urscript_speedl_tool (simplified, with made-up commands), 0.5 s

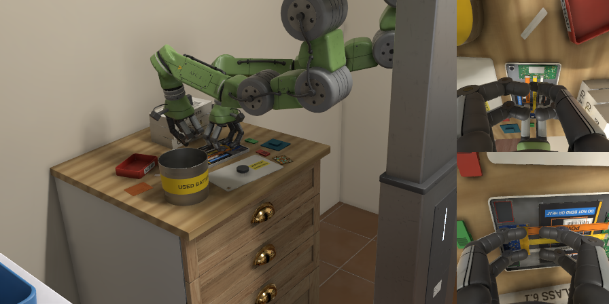R -56 727 1623, -6 100 -5, -76 -8 -64, 16, tips 18 -16 130, 18 16 131, -18 16 130, -18 -15 130. L -163 657 1527, 10 99 9, -64 0 77, 0, tips 0 0 147, 18 -11 108, -18 -11 108, -18 11 108. Base. Camera 1628, -2 41 91, 100 6 0

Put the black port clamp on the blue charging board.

right: speedl(in_tool([-0.001, 0.005, -0.050, 0.00, 0.00, 0.00]), a=5)
right: rq_move(220)
right: set_thumb([0.000, 0.002, -0.002])
right: set_index([0.000, 0.000, 0.000])
right: set_middle([0.000, 0.000, 0.000])
right: set_ring([0.000, 0.001, -0.002])
left: speedl(in_tool([0.000, 0.000, 0.000, 0.00, 0.00, 0.00]), a=5)
left: rq_move(255)
left: set_thumb([0.000, 0.000, 0.000])
left: set_index([0.000, 0.000, 0.000])
left: set_middle([0.000, 0.000, 0.000])
left: set_ring([0.000, 0.000, 0.000])
set_base([0.000, 0.000, 0.000])
